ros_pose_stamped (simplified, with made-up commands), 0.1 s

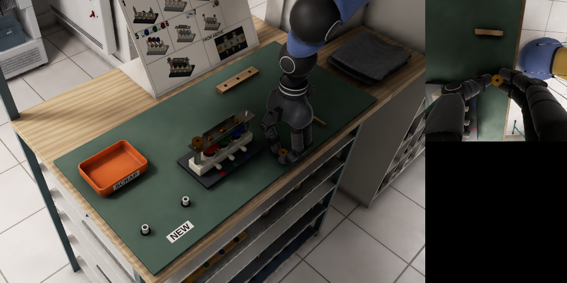R 616 -119 33, -5 0 -100, -99 9 5, 12, tips 0 -19 176, 15 15 178, -15 15 177. Base. Camera 297 534 785, 44 -54 -72, -75 -66 4
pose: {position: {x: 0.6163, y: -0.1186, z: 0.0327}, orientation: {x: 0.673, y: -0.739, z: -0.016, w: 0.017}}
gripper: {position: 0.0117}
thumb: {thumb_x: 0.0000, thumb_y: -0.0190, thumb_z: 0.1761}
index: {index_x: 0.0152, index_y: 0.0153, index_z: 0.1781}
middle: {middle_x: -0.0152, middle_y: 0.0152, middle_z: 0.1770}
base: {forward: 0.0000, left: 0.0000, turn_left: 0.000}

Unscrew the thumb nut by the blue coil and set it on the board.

pose: {position: {x: 0.6164, y: -0.1185, z: 0.0328}, orientation: {x: 0.674, y: -0.739, z: -0.016, w: 0.017}}
gripper: {position: 0.0001}
thumb: {thumb_x: 0.0000, thumb_y: -0.0170, thumb_z: 0.1751}
index: {index_x: 0.0152, index_y: 0.0138, index_z: 0.1776}
middle: {middle_x: -0.0152, middle_y: 0.0143, middle_z: 0.1766}
